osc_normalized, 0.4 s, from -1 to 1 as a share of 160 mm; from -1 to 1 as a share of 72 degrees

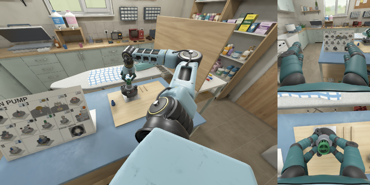R 411 -591 1025, 25 -23 -94, -72 -69 -2, 26, tips 19 -21 131, 19 21 131, -19 23 131, -19 -23 131. L 369 362 1201, 78 -63 -7, -63 -77 -6, 112, tips 19 66 131, 19 -66 131, -19 -66 131, -19 66 131. Base. Head -65 42. Camera 86 -77 1423, 31 -67 -67, -91 -42 0

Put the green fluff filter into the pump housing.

[0.000, -0.004, -0.098, 0.000, 0.000, 0.000, 0.53, 0.000, 0.000, 0.000, 0.000, 0.000, 0.000, 0.000, 0.000, 0.000, 0.000, 0.010, -0.002, 0.000, 0.000, 0.000, 0.000, 0.000, 0.000, -1.00, 0.000, 0.000, 0.000, 0.000, 0.000, 0.000, 0.000, 0.000, 0.000, 0.000, 0.000, 0.000, 0.000, 0.000, 0.000, 0.000, 0.000]
